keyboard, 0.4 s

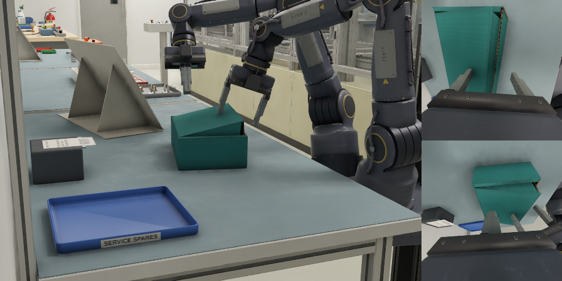R -63 237 1484, 8 82 -57, 99 0 14, 0. L 72 292 1401, -32 95 -5, 94 32 14, 89. Base. Camera 397, 0 25 97, 100 0 0

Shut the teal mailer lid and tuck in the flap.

L> d4 f19 w1 i1 l3 z3
